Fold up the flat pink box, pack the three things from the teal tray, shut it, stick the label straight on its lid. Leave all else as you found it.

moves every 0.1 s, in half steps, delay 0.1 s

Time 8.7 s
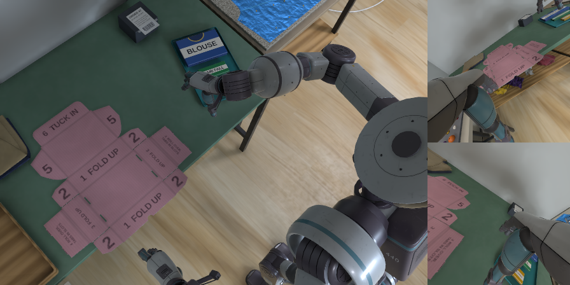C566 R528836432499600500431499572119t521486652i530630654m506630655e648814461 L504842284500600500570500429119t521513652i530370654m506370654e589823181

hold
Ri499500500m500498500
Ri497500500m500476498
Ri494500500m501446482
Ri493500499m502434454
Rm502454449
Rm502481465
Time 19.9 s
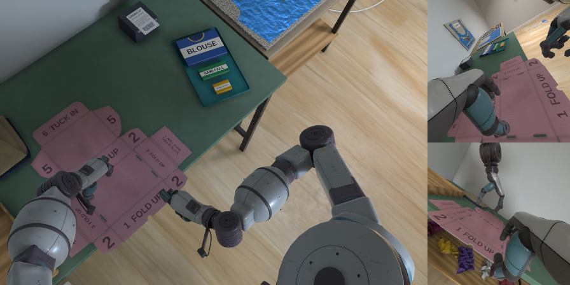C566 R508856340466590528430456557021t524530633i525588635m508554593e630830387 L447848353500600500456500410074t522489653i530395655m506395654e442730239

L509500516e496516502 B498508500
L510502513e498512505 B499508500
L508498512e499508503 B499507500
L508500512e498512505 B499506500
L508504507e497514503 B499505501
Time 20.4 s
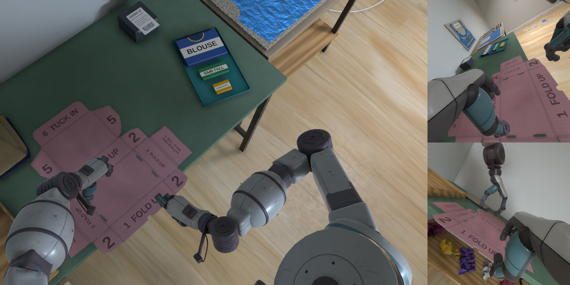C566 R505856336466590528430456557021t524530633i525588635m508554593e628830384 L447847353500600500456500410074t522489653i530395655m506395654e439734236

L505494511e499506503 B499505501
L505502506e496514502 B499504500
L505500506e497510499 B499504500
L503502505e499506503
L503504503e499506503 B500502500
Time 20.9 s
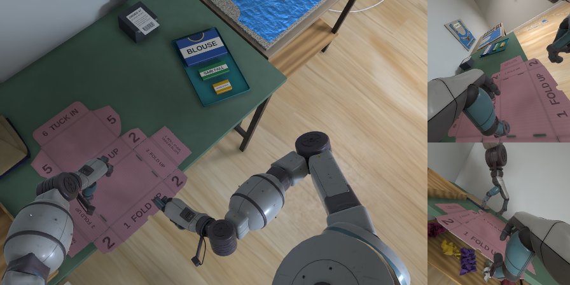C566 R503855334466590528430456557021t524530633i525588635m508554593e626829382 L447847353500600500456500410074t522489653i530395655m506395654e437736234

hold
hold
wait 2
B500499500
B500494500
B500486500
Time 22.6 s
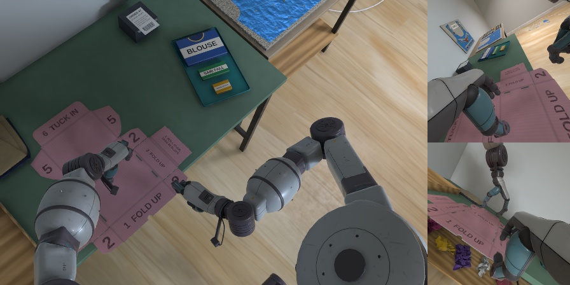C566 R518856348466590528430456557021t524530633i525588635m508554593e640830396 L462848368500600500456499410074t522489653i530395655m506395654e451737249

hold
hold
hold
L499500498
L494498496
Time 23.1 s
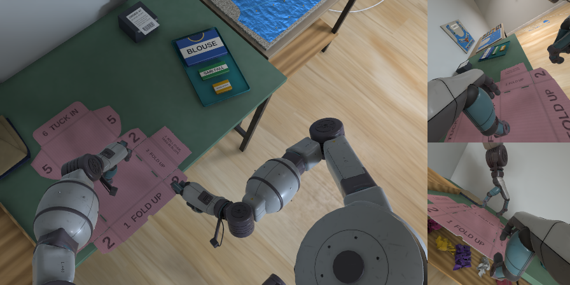C566 R517856348466590528430456557021t524530633i525588635m508554593e640830395 L461848368500600500456500410074t522489653i530395655m506395654e451737248

L490494492
L486490489499498503500
L480486485
L476482480498498505500
L469480475498498505500
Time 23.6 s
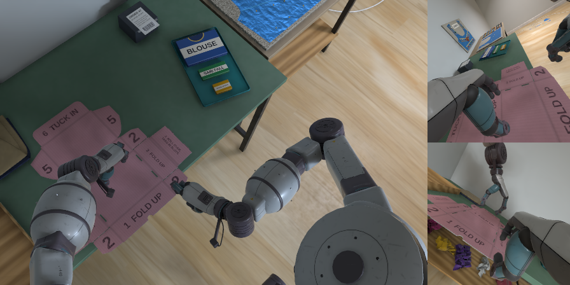C566 R517856348466590528430456557021t524530633i525588635m508554593e640830395 L458846365499600499457499410074t522489653i530395655m506395654e451736246

L467476471498498505500
L463474467498498505500
L459468464498496505500
L457466458496496506500e504468465
L452464454497496508500e506464460
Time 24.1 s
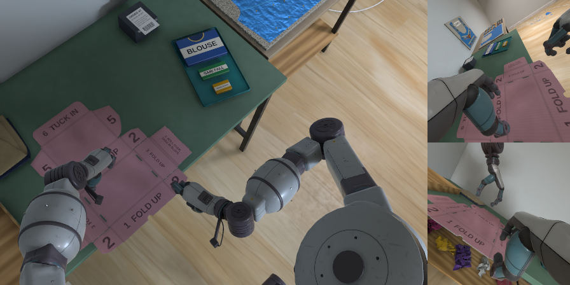C566 R517856348466590528430456557021t524530633i525588635m508554593e640830395 L448839357494600498459495409074t522489653i530395655m506395654e451730237

L452462449497496508500
L452462445496494506500
L449456442496494506500
L448456436496494506500
L451454432497494508500e513468441
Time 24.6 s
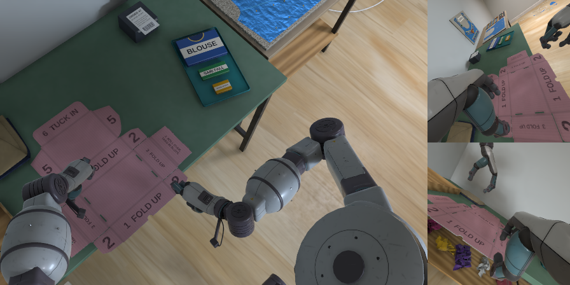C566 R517856348466590528430456557021t524530633i525588635m508554593e640829395 L435828342487599495464491407074t522489653i530395655m506395654e452722224

L454454429497492508500
L455454426496492506500
L458454423496492506500
L460458419496492506500
L463458420498492505500e521482431
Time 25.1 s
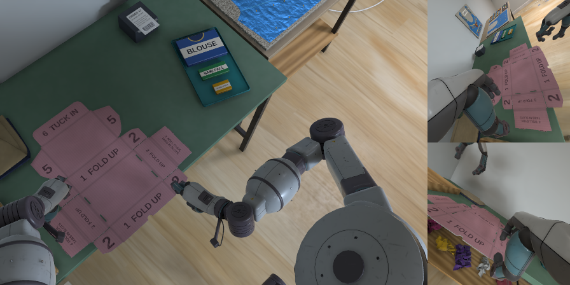C566 R517856348466590528430456557021t524530633i525588635m508554593e640830396 L422816322481598492471487405074t522489653i530395655m506395654e455716205

L467462418497492503500
L473464418497492503500
L477468416497492503500
L480470419498490501500
L485474421498492501500
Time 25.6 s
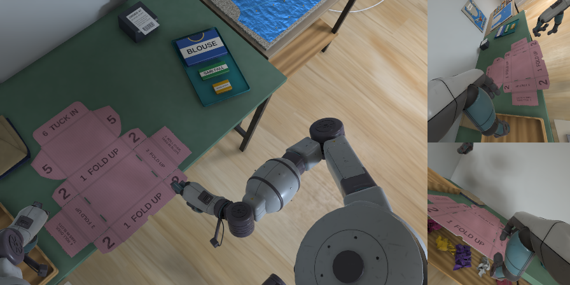C566 R517856348466590528430456557021t524530633i525588635m508554593e640830396 L413806299478597490479485403074t522489653i530395655m506395654e461715183

L489480424498492501500e525512431
L495486427500492500500e526516433
L500488434500494500500
L505494438499496498500
L505498445501496497500
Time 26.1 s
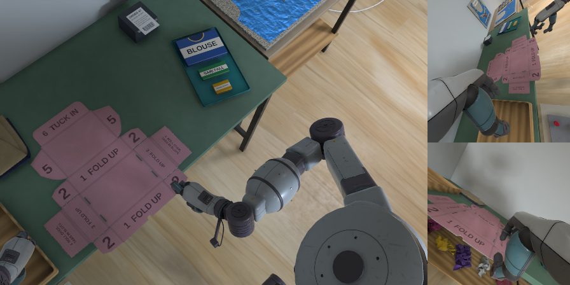C566 R517856348466590528430456557021t524530633i525588635m508554593e640830396 L411800279478597489486485402074t522489653i530395655m506395654e468720163

L508502450501496497500
L513504457501496497500
L516506464503498497500
L518508472503500497500e512554464
L520510477503500497500e512552468
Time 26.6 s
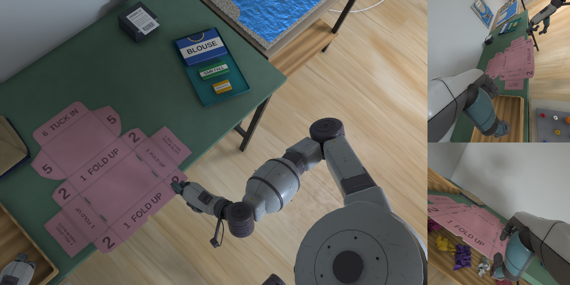C566 R517856348466590528430456557021t524530633i525588635m508554593e640830396 L414801266481598491488488401074t522489653i530395655m506395654e473734149

L522512485504502498500e510552473
L523514494504502498500e505554482
L523512498503502497500e504554485
L526512503503504497500e500558491
L527510510504506498500e497560499
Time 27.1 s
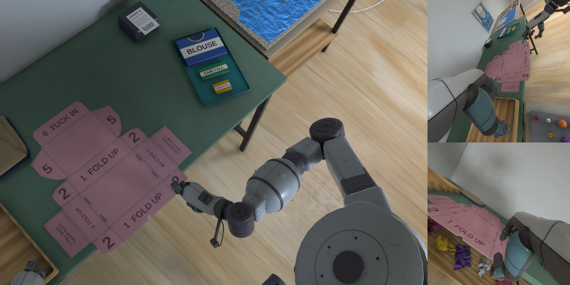C566 R517856348466590528430456557021t524530633i525588635m508554593e640830396 L421804263483598495487492401074t522489653i530395655m506395654e475750142

L526510514504506498500e496558502
Re499502498 L527510521504506498500e494556505
L526506523504506500500e494554507
L528504527504508500500e490556516
L528506527502508499500e490554516
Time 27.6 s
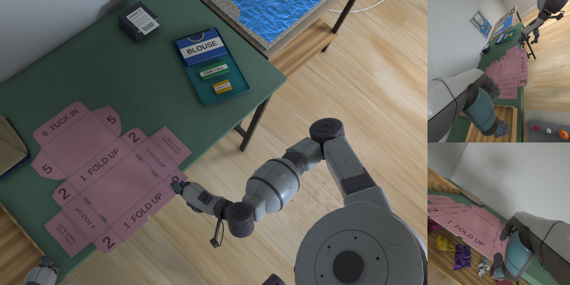C566 R517856348466590528430456557021t524530633i525588635m508554593e640830395 L428806268483599499481496402074t522489653i530395655m506395654e474766142

L525500530503508501500e488546521
L526500532503508501500
L526498532503508501500
L523496531503508503500
L523496531503508503500
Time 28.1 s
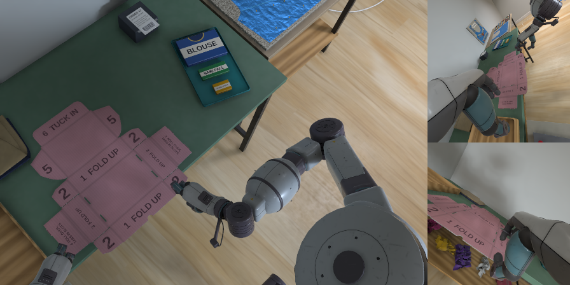C566 R517856348466590528430456557021t524530633i525588635m508554593e640830395 L435807276483598503474499404074t522489653i530395655m506395654e471779148

L522494529503508501500e487522524
L522494529503506501500
L522492528503506503500
L518492525502506504500
L517492523501506502500
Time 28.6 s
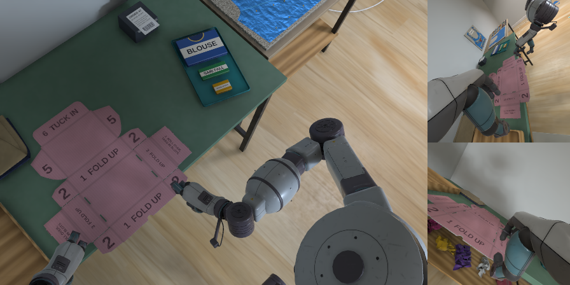C566 R517856348466590528430456557021t524530633i525588635m508554593e640830395 L441805284481598507467501406074t522489653i530395655m506395654e468786155

L516494521501506502500
L513494518
L511494515501504502500
L510496513503504501500e495502509
L507496510503502501500e496498506
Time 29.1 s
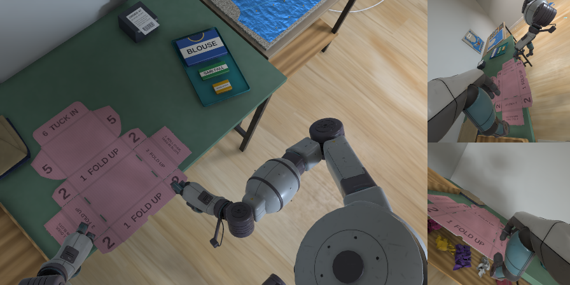C566 R517856348466590528430456557021t524530633i525588635m508554593e640830395 L445803290479597509463500407074t522489653i530395655m506395654e465791161

L505496506501502502500e498500505
L504498505
hold
hold
hold
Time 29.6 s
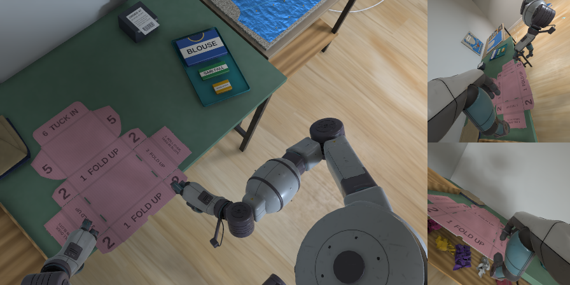C566 R517856348466590528430456557021t524530633i525588635m508554593e640830395 L446802292478597510461501408074t522489653i530395655m506395654e464791162

hold
hold
R484514494504502505500 L501528535498504496500
R467528491509504509500 L502558572497506495500
R458538491510504511500 L501574588495506494500
R457534493510504513500e468530479 L500570586495506494500
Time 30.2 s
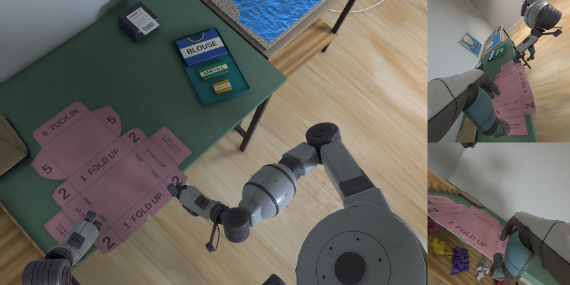C566 R513859347463587532433451556021t524530633i525588635m508554593e637833393 L447811301482598509459501409074t522489653i530395655m506395654e462798171

R460532490510504513500e468528479 L504568584497508493500
R464532488510504513500e471528476 L506566581497508495500
R465532490510504511500 L505566582497506495500
R467538491510502511500 L503570582497506495500
R477542497506500508500 L504570584497506495500
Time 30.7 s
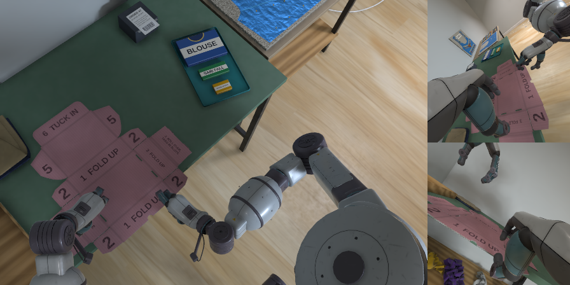C566 R502868345455579542441439553021t524530633i525588635m508554593e629841386 L448829324489599506453500412074t522489653i530395655m506395654e459813195

R490544502503500505500e501512488 L504568584497506495500
R499526503 L503566582496508495500
L505570582496508495500
R500500500 L503568582497506495500
L502570581497506495500
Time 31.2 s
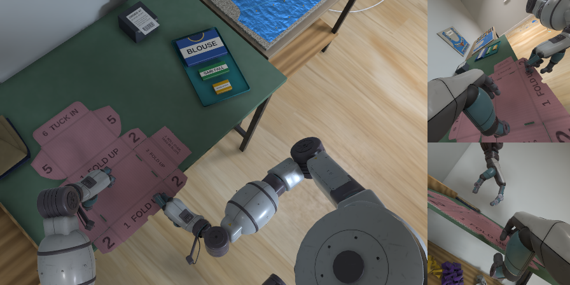C566 R499875345453577543444436552021t524530633i525588635m508554593e628844383 L450848347496600502446499416074t522489653i530395655m506395654e461822219

L501568574497506495500
L502566565498504496500
L501560539499502498500
L501554513
L498548501
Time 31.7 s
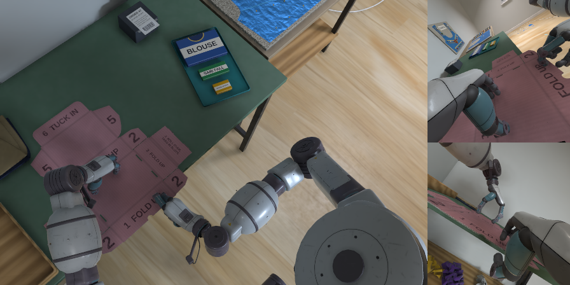C566 R499875345453577543444436552021t524530633i525588635m508554593e628844383 L450866363501600499443499418074t522489653i530395655m506395654e466827239

L499546498e506512493
L498534496e503506492
Li500499500
Lm500499500
hold
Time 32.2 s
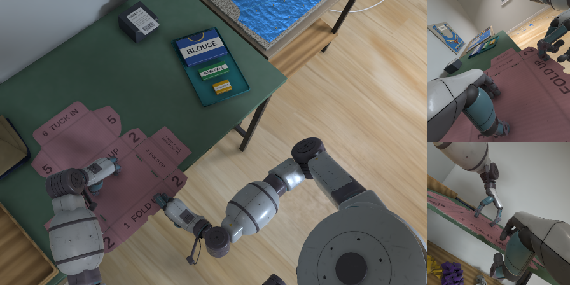C566 R500875344453577543444436552021t524530633i525588635m508554593e628844383 L451870363500600501443501418073t521489653i530396655m506396654e467829239

Li500498500
Lm500498501
R495500504
R493500503
Lm499498501
Lt500501500i500498500
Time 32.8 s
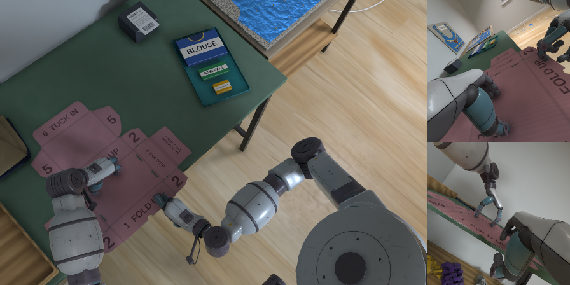C566 R499875344453577543444436552021t524530633i525588635m508554593e628844383 L450870363500600501443501418074t521489653i530395654m506395654e467829239

hold
Lm499497501
R489504510 Lt500501501i500497501
R477506522
R470500529499500498500 L497534499
R471488529496500495500e484482514 Lm500497501
R478472523488500488500e479474521
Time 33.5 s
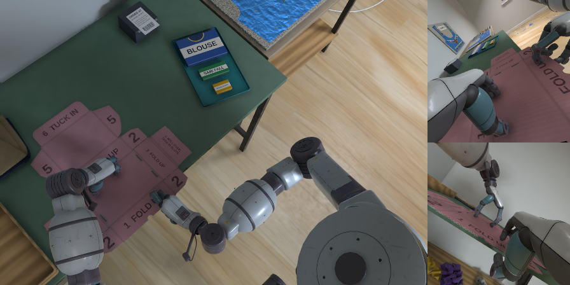C566 R496875348453577543443436552021t524530633i525588635m508554593e627844383 L450869363500600501443501418073t521489654i530395655m505395654e467829239

R480460518478500477500e474468525
R479452521470502468500e461462525 Lt500502500i500496500
R470448531465508461500t500501499e444458522
R461454540464514464500e433464511
R456462547470522472500t500502498e430472501
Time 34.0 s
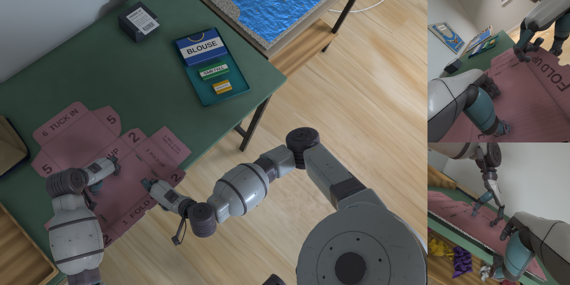C566 R491865353473593526434462565023t524528634i525588635m508554593e618835389 L450869363500600501443501418074t522489654i530395655m506395654e467829239

R455474551481526482500e435484493 Lt500502499
R453488555491530491500t500503497e443492487
R456508553497532497500t500503498e449502480 Lt499502500i499495500
R461524549500532500500t500504498e456508476 Lt499502500
R472528535502524499500
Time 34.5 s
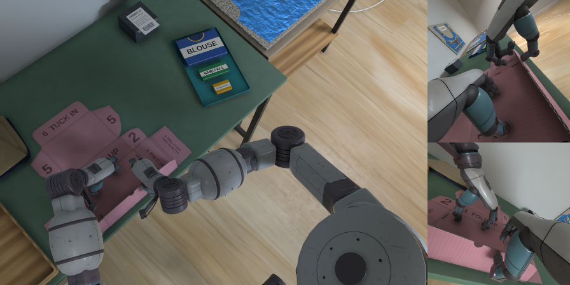C566 R481860365490599514448483584022t524528633i525588635m508554593e602832387 L450870363500600501443501418074t522489653i530395655m506394654e467829239

R485516520502512499500
R505494496500496500500t500497500i499504501
R526470470500476500500t498493505i498507505 L499534498
R539454456500464500500t499487512i498508509e545478534
R544446458499460498500t501486514i498508510 Lm501497501
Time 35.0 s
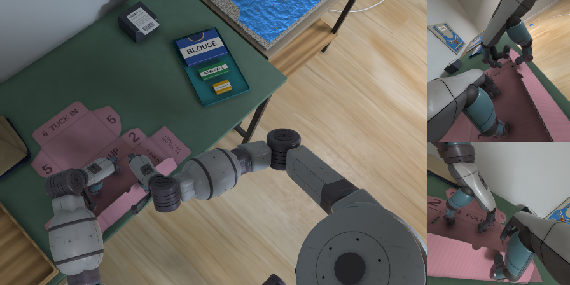C566 R481859366491598515451483585026t523526633i524592637m508554593e601832386 L450870363500600501443501418074t522489653i530395655m505394654e467829239

R555448470496462495500t501490509
R570462485492468493500t498499502 Lt499503501i499495499
R582478495492474493500t498503499e586474538
R590494500494480496500e597478533
R591508502497484499500t500502499e608486523 Li501502501m500497502
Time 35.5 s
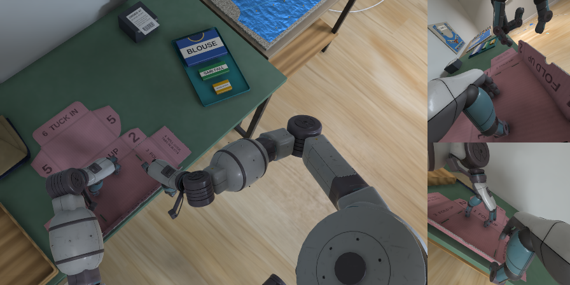C566 R498847358490599509426486566042t522515646i522600647m508554593e618825396 L450870363500600501443500418076t522490653i529391654m506395654e467829239

R591520502501488502500e612492514 Lm500498502
R590522505502490504500e614488509 Lt500496500i501505501m500500501
R590526505502492504500e617484505 Lt500492500i501507500m500502500
R568520504502494504500e591482502 Lt500487499i501511500m500503500
R529512502 Lt500486499
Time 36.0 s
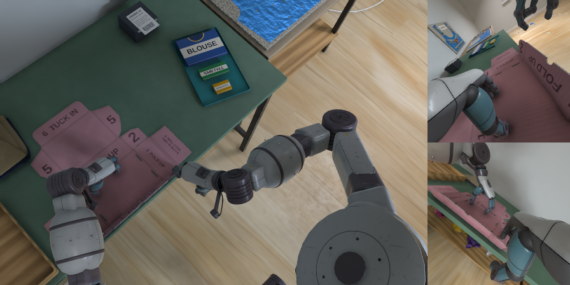C566 R524851358486599510420483557040t522517645i522600647m508554593e649821400 L451870364500600501444501417076t522490654i529391655m506396654e467829239

Lt500487499
Lt501492500i500509500m500501500
Lt500496500i500507500
Lt500498500i500505500m499500500
Lt500499500i500504500m500499500
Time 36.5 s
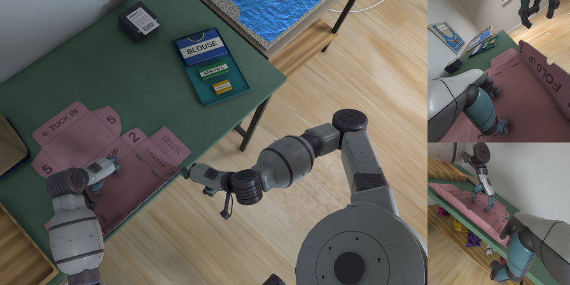C566 R528852358485598510419482556040t522517645i522600647m508554593e654820400 L451870363500600501443501418070t521486653i530393654m506397654e467829239

R497504503 Lt500501500i500503500
hold
Lt500502501
Li500502501
R496504502 Lm500498501
R495510503
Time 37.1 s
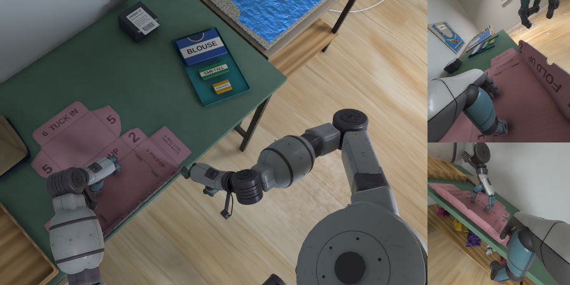C566 R528852359485598510419482556040t522517645i522600647m508554593e654820400 L451870364500600500443500418070t521486653i529394654m506396654e467829239

R492536510 Lt500503500
R485562520
R471562533
R461544544e493502499
R449520552e479492507
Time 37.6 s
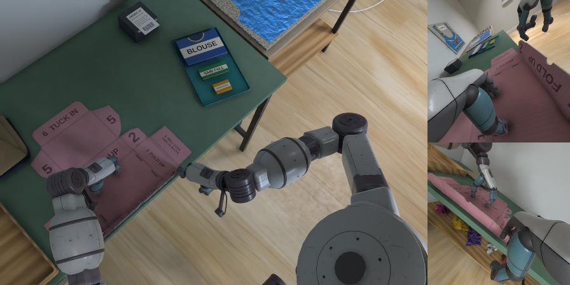C566 R524863364486598510419483556039t522517645i522599647m508554593e656823398 L451869363500600501443501418071t521486653i529394655m506396654e467829239

R440504552t501502497i500499497e467492509
R429498537t502505491i502495491 Li501501500
R423500520t502508489i502493489
R421502497t501509492i502492493
R425502480t500510496i501492497e421518490
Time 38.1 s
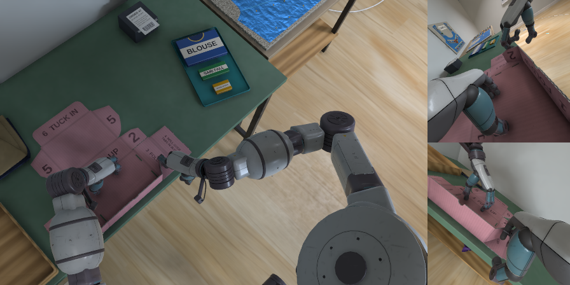C566 R507863372486599509419483556028t524524635i524591636m508554593e644823399 L451870364500600501443501418071t521486653i529394655m506396654e467829239

R434504462t500508499i501491500e425518486
R447506452i501495500e434522480
R459508444t501504500i501495500e443524478
R469508446t501496500i500499500
R481506469t501501498i501494497m500500498
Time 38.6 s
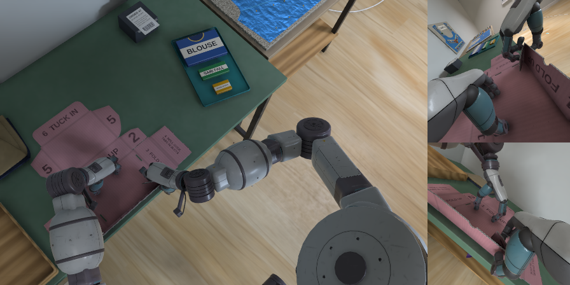C566 R493864360485598510419483556014t524533633i526581635m508554593e625829395 L451870364500600501443501418071t521486653i530394655m506396654e467829239

R491506491t501507497i502491496m500499496
Rt501512496i502488495
R495502504t501505499i501495498m500500498
R491498509t500497501i499503501m500501501
R485492511t500493502i499508503m500501502
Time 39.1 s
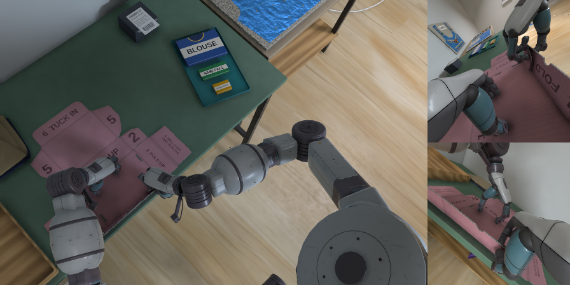C566 R491864358485598510419482556003t525538631i528571631m508554589e622831393 L451870364500600501443501418071t521486653i530394655m506396654e467829239

R484476514i499507502m500500502
R486456513t499500500i500501501
R492432510500498500500e482466519
R495420513500492500500t500500499i500501500e488454527
R485442544500474500500t500494500i499507500m500500501
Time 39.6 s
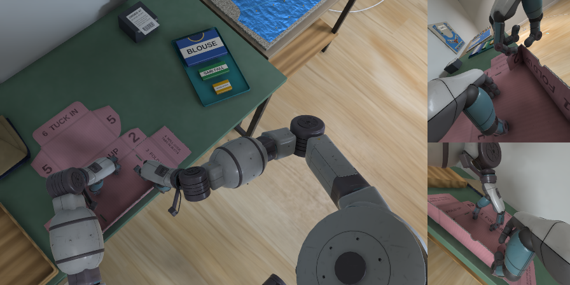C566 R489851360485598510419482555011t524533633i527577634m508554591e619826396 L451870364500600501443501418071t521486653i530394655m506396654e467829239

R472474581500458500500t500495501i499509501
R465492606498450501500i499507501m500500501
R464498609498446501500t500501500m500500501e543436535
R465500606497448503500t500501500e525438530
R464502603497450503500
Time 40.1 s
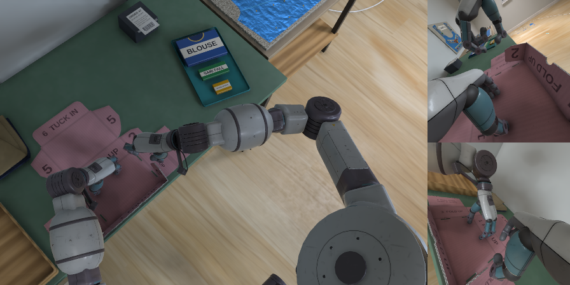C566 R482844382483598504403482517021t524529633i526586635m508554592e627811405 L451870364500600501443501418071t521486653i530394655m506396654e467829239

R468514594499454503500e490456516
R472526588498456501500e478464510
R478542581499458498500e464488499
R485568568502460495500e453514489
R491588557503462492500
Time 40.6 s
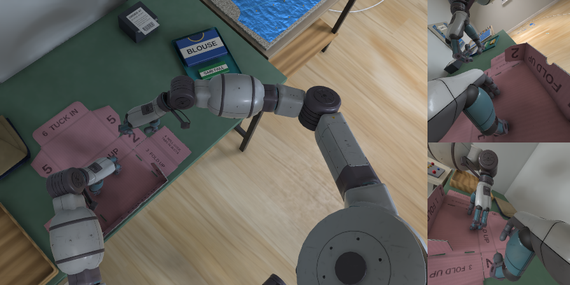C566 R476850405483598496405482476020t524529633i526587635m508554593e622801409 L451870364500600501443501418071t521486653i530394655m506396654e467829239

R493596547502468490500
R494588534502474490500
R494574516504486494500
R495556503
R496532500
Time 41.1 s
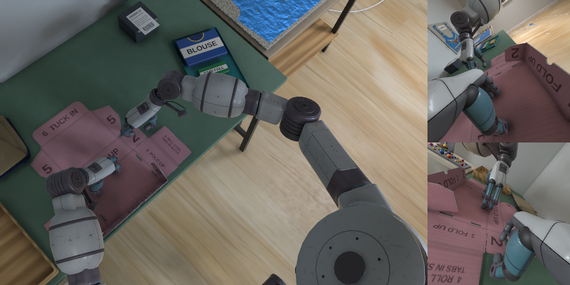C566 R475872413491599495412489454020t524529633i526587635m508554593e609809403 L451870364500600501443501418071t522486653i530394655m506396654e467829239

R496512502
hold
hold
R484504490e491494500
R476504480t500499501e484494499
R479502483
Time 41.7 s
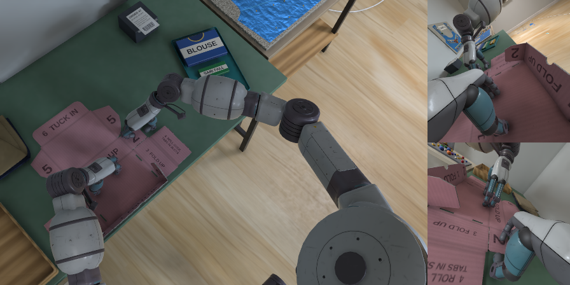C566 R474874412491599496412490454020t524530633i526587635m508554593e608810402 L451870364500600501443501418071t521486653i530394655m506396654e467829239

hold
R490504493t501503498
R491504495498500501500
R491498495495500504500t502504498
R491490495495502509500t502505497
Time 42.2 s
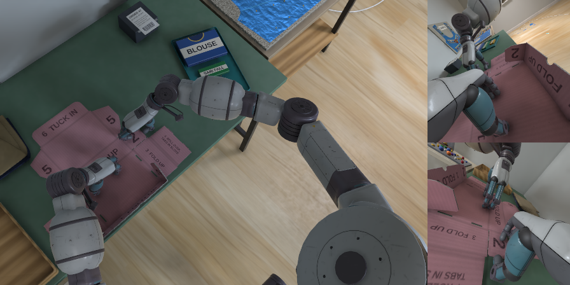C566 R473873411491599496412490454024t523526635i526587635m508554593e606809402 L451870364500600501444501417071t521487653i530395655m506397654e467829239

R491484495492502512500
R491478495491500515500t502506497
R490476493491500518500t503506497
R489476490491500518500t503506497
R485476487489500518500t503506497
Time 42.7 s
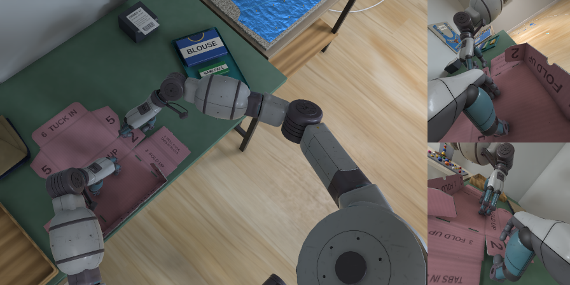C566 R472867410479597490414477455023t523527633i526587635m508554593e611812402 L450870363500600501444501417071t522488653i530395655m506397654e467829239

R486480489490502516500
R503506507499502498500t502504499
R519530527509500481500e497472512
R517548527511500477500t499498502
R506558513509500482500t498496503
